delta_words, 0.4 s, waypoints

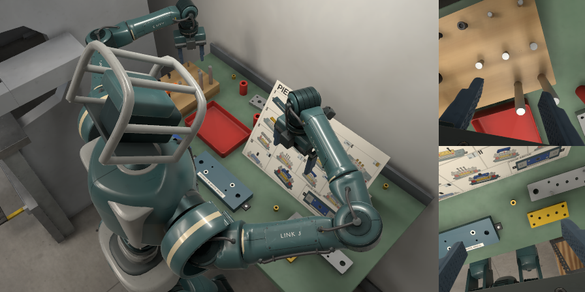R 177 871 619, 0 100 0, 59 0 -80, 110. L -126 984 1150, 0 100 0, 98 0 18, 65. Base. Camera 1160, -2 80 60, 100 2 0

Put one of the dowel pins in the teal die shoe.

R right 0 L left 24 down 69 away 94 ccw 11 close 43
